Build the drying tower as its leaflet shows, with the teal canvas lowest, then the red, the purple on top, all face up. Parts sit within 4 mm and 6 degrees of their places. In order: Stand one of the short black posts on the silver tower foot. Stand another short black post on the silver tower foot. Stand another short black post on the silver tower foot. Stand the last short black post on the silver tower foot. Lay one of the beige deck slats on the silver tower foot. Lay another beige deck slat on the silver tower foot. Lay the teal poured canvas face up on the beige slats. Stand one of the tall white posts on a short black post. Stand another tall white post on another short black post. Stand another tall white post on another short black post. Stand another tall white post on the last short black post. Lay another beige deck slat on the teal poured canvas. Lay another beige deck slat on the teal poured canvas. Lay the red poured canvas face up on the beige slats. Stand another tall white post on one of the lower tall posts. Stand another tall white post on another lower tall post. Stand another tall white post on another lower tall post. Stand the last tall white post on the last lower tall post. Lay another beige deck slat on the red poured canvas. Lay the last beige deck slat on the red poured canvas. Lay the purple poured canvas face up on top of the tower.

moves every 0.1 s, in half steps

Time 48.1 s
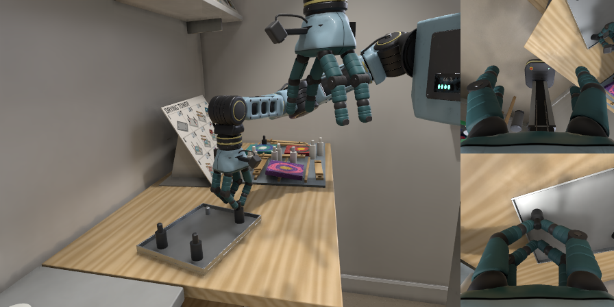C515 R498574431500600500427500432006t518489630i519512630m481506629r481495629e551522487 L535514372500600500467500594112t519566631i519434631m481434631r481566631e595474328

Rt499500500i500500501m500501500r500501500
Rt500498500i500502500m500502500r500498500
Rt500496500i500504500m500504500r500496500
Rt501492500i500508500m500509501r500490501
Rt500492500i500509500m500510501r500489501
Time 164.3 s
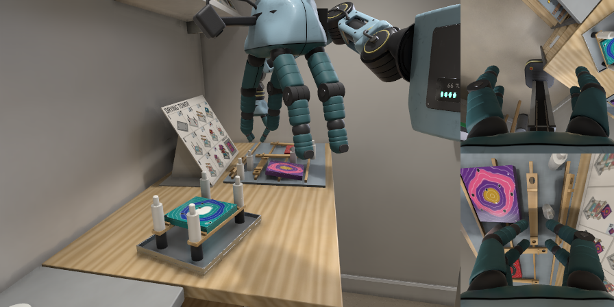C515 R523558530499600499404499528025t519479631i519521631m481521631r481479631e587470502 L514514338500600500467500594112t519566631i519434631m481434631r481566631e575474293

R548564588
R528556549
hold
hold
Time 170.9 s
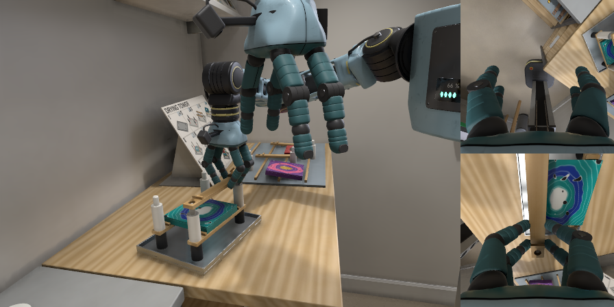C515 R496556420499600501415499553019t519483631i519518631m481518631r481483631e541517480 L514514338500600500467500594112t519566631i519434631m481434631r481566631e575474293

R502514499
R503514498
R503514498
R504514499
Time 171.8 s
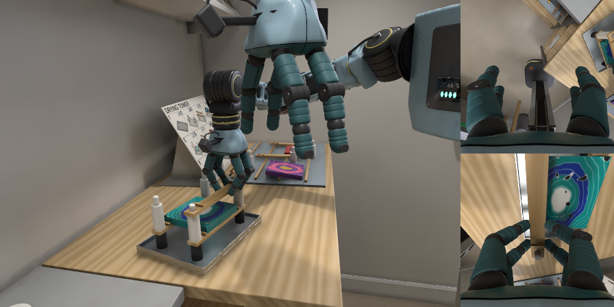C515 R496560420499600501415498553019t519483631i519518631m481518631r481483631e542518480 L514514338500600500467500594112t519566631i519434631m481434631r481566631e575474293

hold
hold
R502498499
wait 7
Rt500509497i500484494m500484493r500514495
Rt500503499i500494498m500494498r500505498
Rt500499500i500501500m500501500r500499500
Rt500497500i500503500m500503500r500497500
Rt500497500i500504500m500504500r500497500
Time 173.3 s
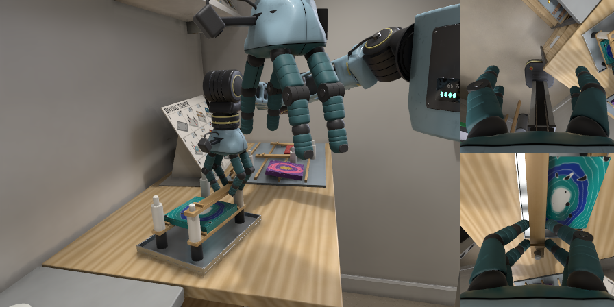C515 R496560420499600501415498553023t519481631i519520631m481520631r481481631e542518480 L514514338500600500467500594112t519566631i519434631m481434631r481566631e575474293

hold
Rt500498500i500501500m500501500r500498500
Rm500501500r500498500
R503496500i500501500
R504478499t500499500
R504454502
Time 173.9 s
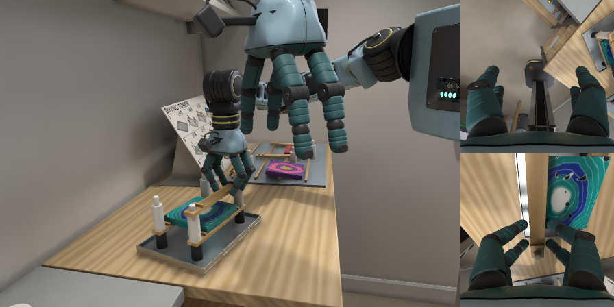C515 R496560420499600501415498553028t519478631i519522631m481522631r481478631e542518480 L514514338500600500467500594112t519566631i519434631m481434631r481566631e575474293

R511438522
R520434549500502500500r500501500
R531452578500516500500t500504499i500494499m500495499r500506498
R539472600500530500500t500501500i500498500m500499500r500501500
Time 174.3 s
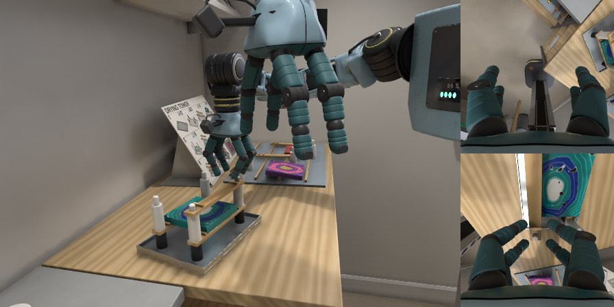C515 R498551425498600500416498554028t519478631i519522631m481522631r481479631e544513484 L514514338500600500467500594112t519566631i519434631m481434631r481566631e575474293

R547494621500542500500t500504499i500493498m500493498r500507498
R552504639500546497500t500499501i500501501m500501501r500498501
R558510655500546497500
R563512664500546497500i500503501m500503501e632328558
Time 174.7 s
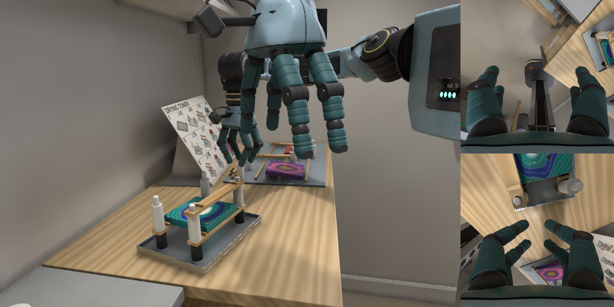C515 R505551445499600500430499572024t519479631i519520631m481520631r481481631e560498499 L514514338500600500467500594112t519566631i519434631m481434631r481566631e575474293

R564512670500548500500e632334531
R564512673500550500500e627358510
R565512677500552500500
R565512677500554500500
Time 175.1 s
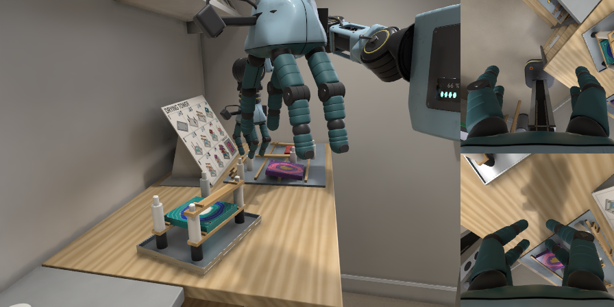C515 R514554471499600500450499587026t519479631i519521631m481521631r481479631e579475503 L514514338500600500467500594112t519566631i519434631m481434631r481566631e575474293

R566514679500554500500
R566514676500556500500
R566516676502556499500
R566516676502558499500
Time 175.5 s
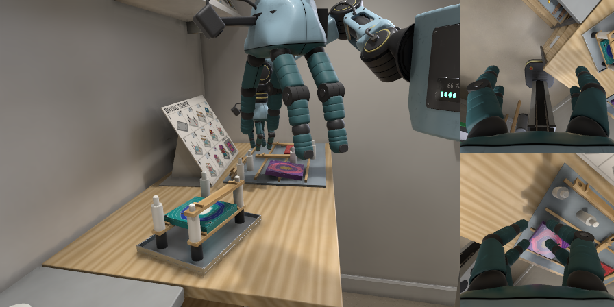C515 R522556494499600500473500596026t519479631i519521631m481521631r481479631e592466501 L514514338500600500467500594112t519566631i519434631m481434631r481566631e575474293

R566516676502558499500
R565518675502558499500
R563518664502560499500
R559520652502560499500
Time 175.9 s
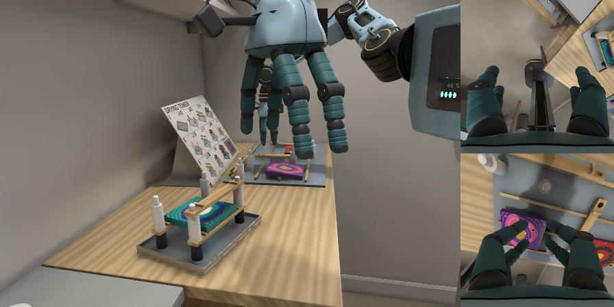C515 R532559524499600499508501600026t519479631i519521631m481521631r481479631e596467501 L514514338500600500467500594112t519566631i519434631m481434631r481566631e575474293

R557526649503546498500
R554534645
R549534627
R539532603
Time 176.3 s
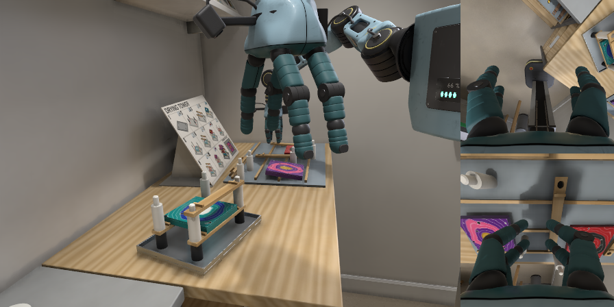C515 R540564547500600499527501596026t519479631i519521631m481521631r481479631e593473504 L514514338500600500467500594112t519566631i519434631m481434631r481566631e575475293

R525522566
R513512532503500500500
hold
hold
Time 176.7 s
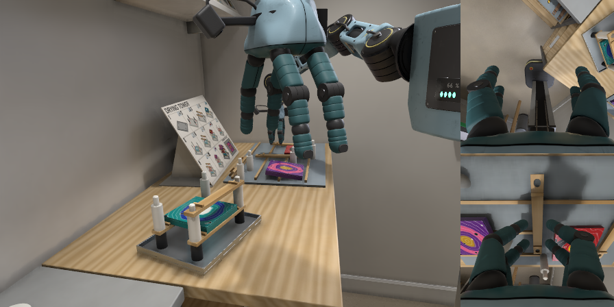C515 R543566555500600500528500596026t519479631i519521631m481521631r481479631e591478505 L514514338500600500467500594112t519566631i519434631m481434631r481566631e575475293

hold
hold
R502520499
R500542500
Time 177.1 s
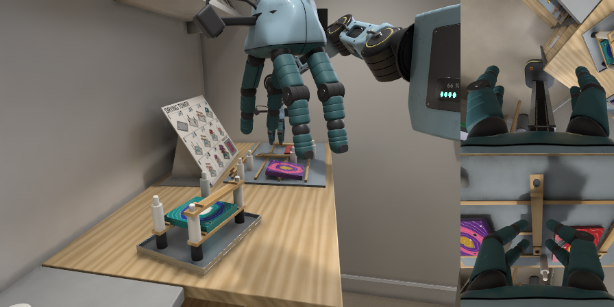C515 R543568555500600500528500596026t519479631i519521631m481521631r481479631e591478505 L514514338500600500467500594112t519566631i519434631m481434631r481566631e575475293

R500566500
R500578500
R502572499
R502556499
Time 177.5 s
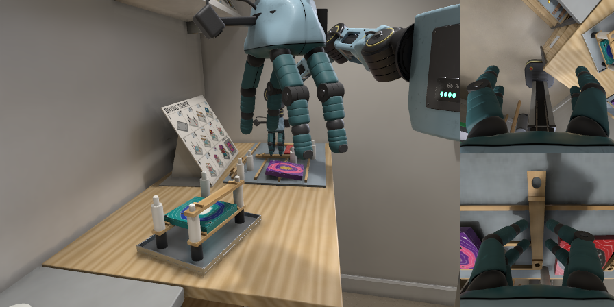C515 R543579555500600500528500596026t519479631i519521631m481521631r481479631e587483506 L514514338500600500467500594112t519566631i519434631m481434631r481566631e575475293

R502532499
hold
hold
Rt500506500i500495500m500495500r500505500
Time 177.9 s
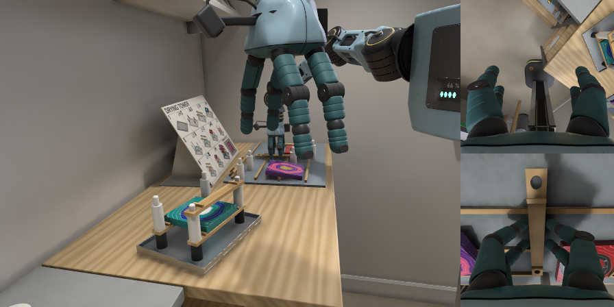C515 R543582555500600500528500596026t519479631i519521631m481521631r481479631e586485506 L514514338500600500467500594112t519566631i519434631m481434631r481566631e575474293

hold
Rt500506500i500495500m500495500r500505500
Rt500503499i500496499m500497499r500504499
Rt500508497i500488496m500489496r500511496
Rt500512494i500481492m500482492r500518492
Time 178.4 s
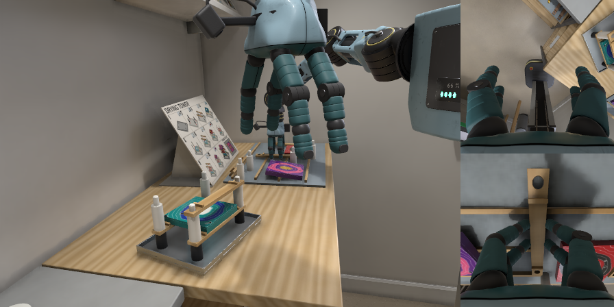C515 R543582555500600500528500596019t519483631i519519631m481518631r481482631e586485506 L514514338500600500467500594112t519566631i519434631m481434631r481566631e575475293

Rt500513494i500479491m500480491r500520491
Rr500519492
R503498498m500481492
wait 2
R503474498
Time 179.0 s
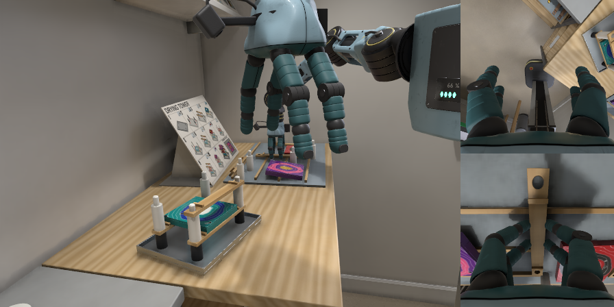C515 R543582555500600500528500596018t519484631i519518631m481518631r481483631e586485506 L514514338500600500467500594112t519566631i519434631m481434631r481566631e575475293

R501448494
R491412477
R479392453500498500500
R462400422500484500500
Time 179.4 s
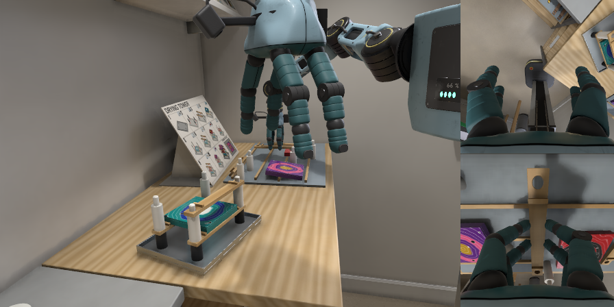C515 R541570552500600501528499596018t519484631i519518631m481518631r481483631e590479505 L514514338500600500467500594112t519566631i519434631m481434631r481566631e575475293

R446422393499468498500
R433448371497458500500
R424466355497454500500
R419474344498454501500
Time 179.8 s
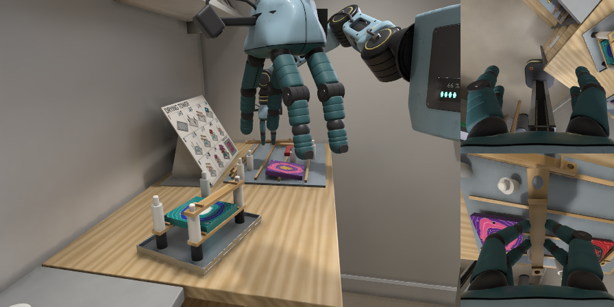C515 R531562533500600501508499600018t519484631i519518631m481518631r481483631e593472503 L514514338500600500467500594112t519566631i519434631m481434631r481566631e574475293

R418478340498456501500
R417478335498456501500
R417478335497456500500
R419478337497454500500
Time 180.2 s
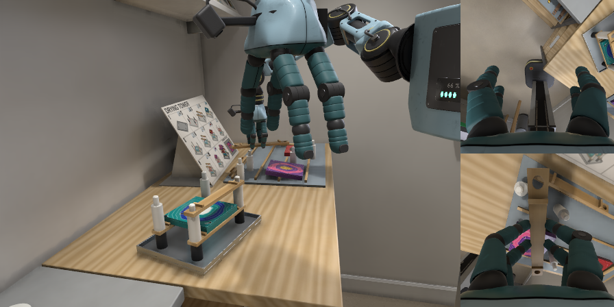C515 R518559509500600501485499599018t519484630i519518631m481518631r481483631e588470503 L514514338500600500467500594112t519566631i519434631m481434631r481566631e575474293

R419478337497454500500
R419476337498454501500
R419476337498454501500
R420476339498452501500
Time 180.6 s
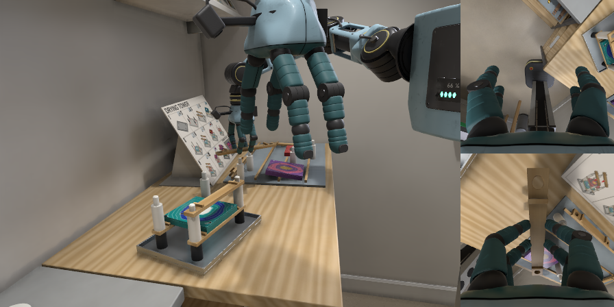C515 R505555484501600501461500592018t519484630i519518631m481518631r481483631e578477503 L514514338500600500467500594112t519566631i519434631m481434631r481566631e575474293

R418476340498452501500
R419476341498450501500
R418474340500450503500e377642445
R418474340500450503500
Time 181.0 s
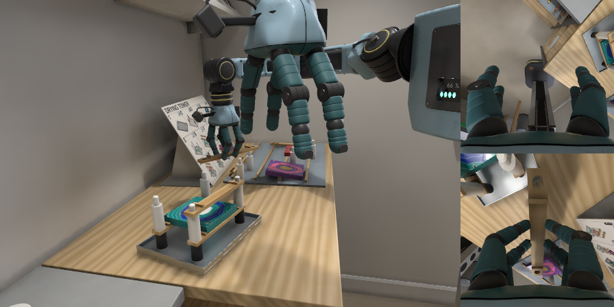C515 R494553464501600500441500581018t519484630i519518631m481518631r481483631e561496500 L514514338500600500467500594112t519566631i519434631m481434631r481566631e575474293

R420472339500448503500
R424476345500446503500
R429484354501448502500
R431498358501460502500
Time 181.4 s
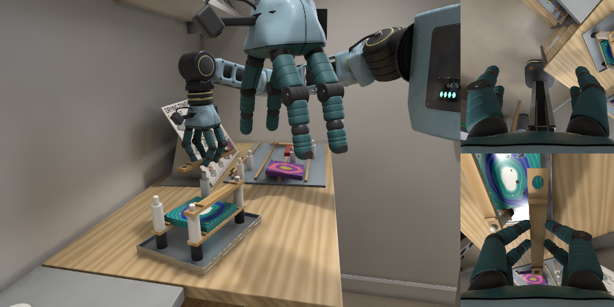C515 R481549438501600500420501560018t519484630i519518631m481518631r481483631e543511484 L514514338500600500467500594112t519566631i519434631m481434631r481566631e575474293

R432510362
R442518380
R454520405t500511496i500479491
R474516440
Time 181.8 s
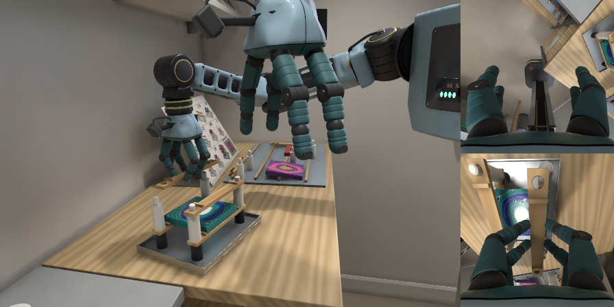C515 R472552420501600500416501554018t519484631i519518631m481518631r481483631e532514466 L514514338500600500467500594112t519566631i519434631m481434631r481566631e575474293

R488510469
hold
hold
hold
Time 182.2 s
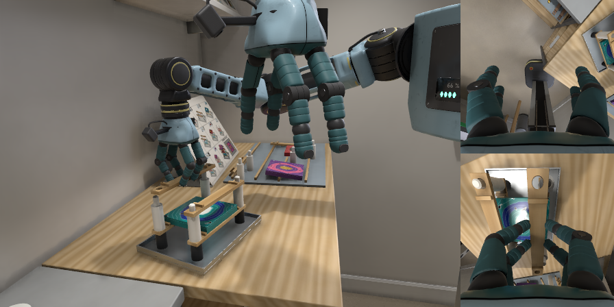C515 R471553418500600500416500554018t519484631i519518631m481518631r481483631e531514463 L514514338500600500467500594112t519566631i519434631m481434631r481566631e575474293

hold
R500500500
R498500504
R495502506
R492502506500498500500
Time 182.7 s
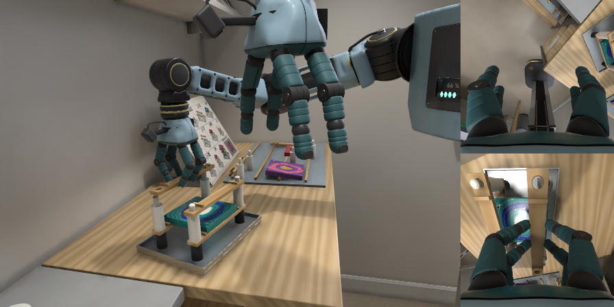C515 R470553418500600500416500554018t519484631i519518631m481518631r481483631e530514463 L514514338500600500467500594112t519566631i519434631m481434631r481566631e575474293

R492504506
R492504506
R493506505
R493508505
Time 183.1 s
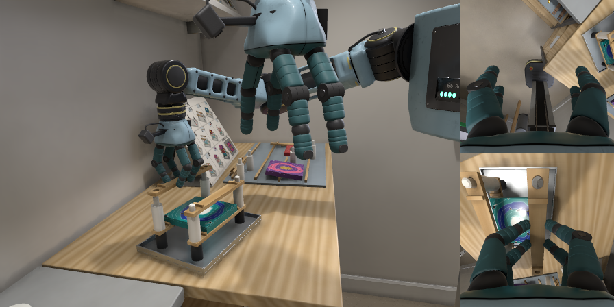C515 R468554419500600500415500553018t519484631i519518631m481518631r481483631e530514462 L514514338500600500467500594112t519566631i519434631m481434631r481566631e575474293

R497510502
R500512503
R501512502
R501512502
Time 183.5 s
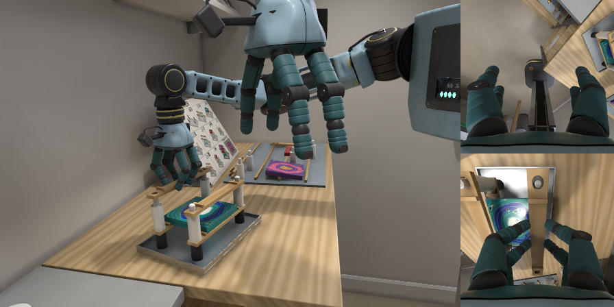C515 R467556420500600500415500553018t519484631i519518631m481518631r481483631e530515462 L514514338500600500467500594112t519566631i519434631m481434631r481566631e575474293

R503512500
R502512499
R503512498
R503512498
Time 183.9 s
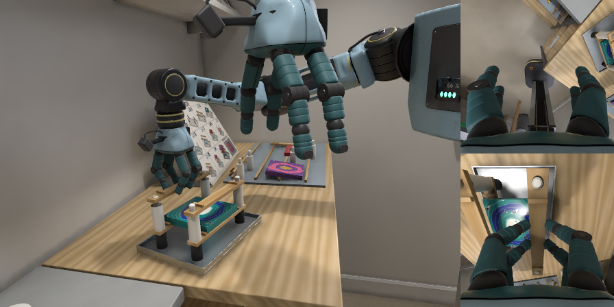C515 R467558420500600500415500553018t519484631i519518631m481518631r481483631e530516462 L514514338500600500467500594112t519566631i519434631m481434631r481566631e575474293

R504512499
R503514500
R503512500
hold
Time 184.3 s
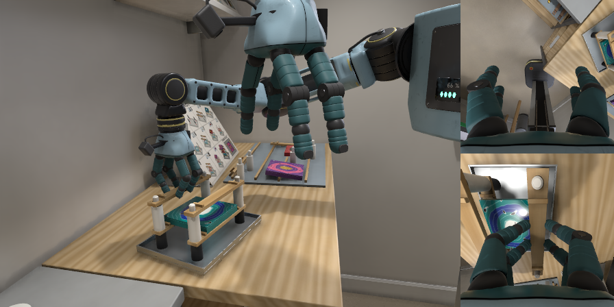C515 R467560420500600500415500553018t519484631i519518631m481518631r481483631e531516462 L514514338500600500467500594112t519566631i519434631m481434631r481566631e575474293

hold
hold
hold
R502498499
hold
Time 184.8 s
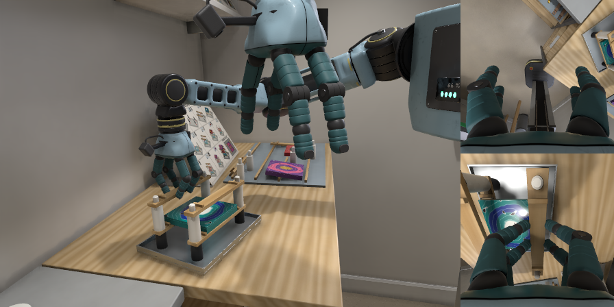C515 R467560420500600500415500553018t519483631i519518631m481518631r481483631e531516462 L514514338500600500467500594112t519566631i519434631m481434631r481566631e575474293

hold
hold
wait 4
Rt500510497i500480491r500517493
Rt500505499i500490497m500491497r500508497
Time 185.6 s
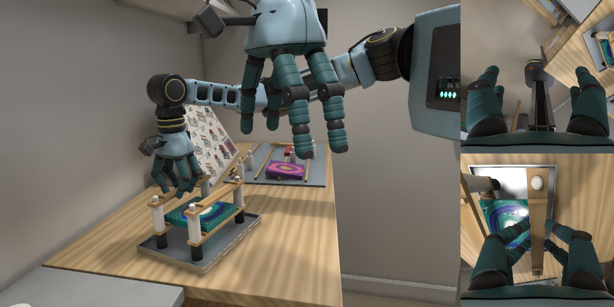C515 R467560420500600500415500553018t519483631i519518631m481517631r481483631e531516462 L514514338500600500467500594112t519566631i519434631m481434631r481566631e575474293

Rt500500499i500501500m500501500r500499500
Rt500498500i500503500m500503500r500498500
Rt500497500i500504500m500504500r500497500
hold
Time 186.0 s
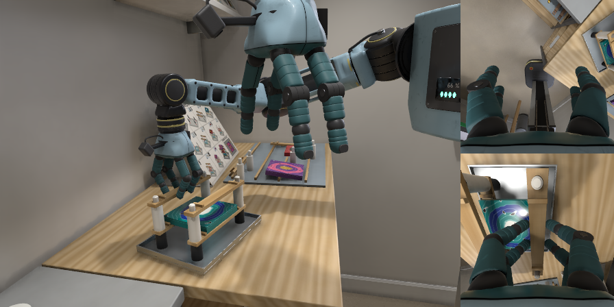C515 R467560420500600500415500553024t519481631i519521631m481520631r481480631e531516462 L514514338500600500467500594112t519566631i519434631m481434631r481566631e575474293

Rt500498500m500501500
Rt500498500m500501500r500498500
hold
R504484499
R504462499
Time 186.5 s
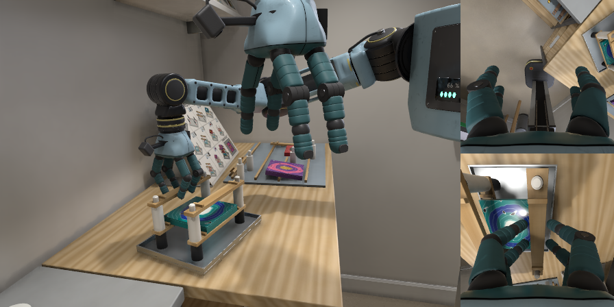C515 R467560420500600500415500553028t519478631i519522631m481522631r481478631e531516462 L514514338500600500467500594112t519566631i519434631m481434631r481566631e575474293

R514442512
R528432536t500499500i500501500m500501500r500499500
R537440552500508500500t500487500i500513500m500513500r500487500
R539460555500522500500t500475500i500525500m500525500r500475500
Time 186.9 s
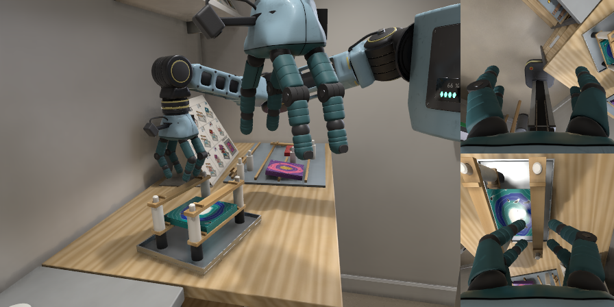C515 R470551425499600500416499554040t519471631i519528631m481528631r481472631e532514466 L514514338500600500467500594112t519566631i519434631m481434631r481566631e575474293

R542480559500536500500t500467500i500535500m500535500r500465500
R545494564499548498500t500468499i500539497m500539497r500461497
R557502580499558498500t500474496i500530495m500530495r500470495
R571506599499564498500t500483495
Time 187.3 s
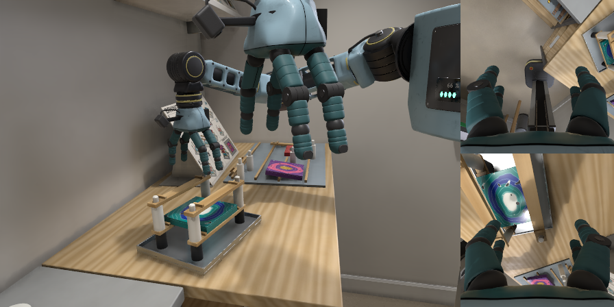C515 R477550435499600500432500573112t518433630i519568629m481568629r481432629e537514476 L514514338500600500467500594112t519566631i519434631m481434631r481566631e575474293

R582508619502568499500
R592508633502572499500
R598508641502576499500
R603508645500578497500t500499500m500501500
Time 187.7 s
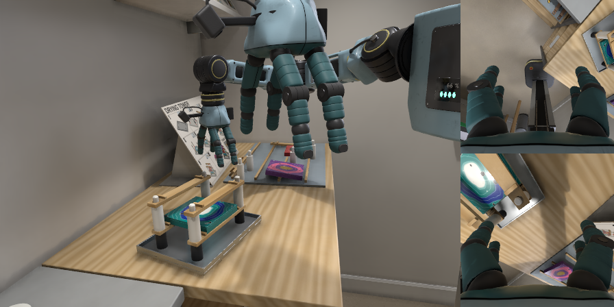C515 R490552455499600500464500593112t518428627i519572627m481572627r481427627e553507494 L514514338500600500467500594112t519566631i519434631m481434631r481566631e575474293

R604506647500580497500e634318572
R605506648500582497500
R607506650499584498500
R606508653499586498500
